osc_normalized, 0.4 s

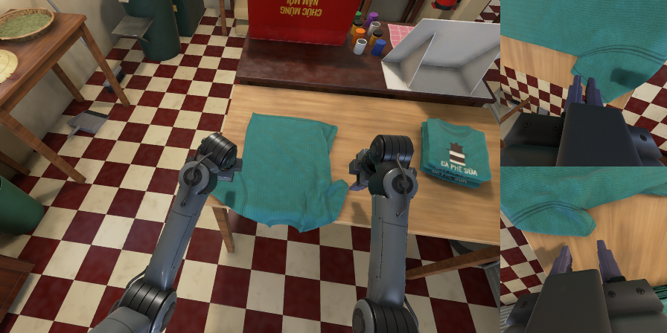R 621 -259 868, 19 0 -98, 98 0 19, 42. L 606 127 857, 32 0 -95, -95 1 -32, 10. Base. Head 8 58. Camera 228 10 1506, 53 7 -85, 14 -99 0

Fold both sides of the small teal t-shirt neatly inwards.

[-0.014, 0.002, -0.012, -0.003, 0.011, 0.000, 0.16, -0.009, -0.002, -0.015, -0.010, 0.003, 0.000, 0.72, 0.000, 0.000, 0.000, 0.000, 0.000]
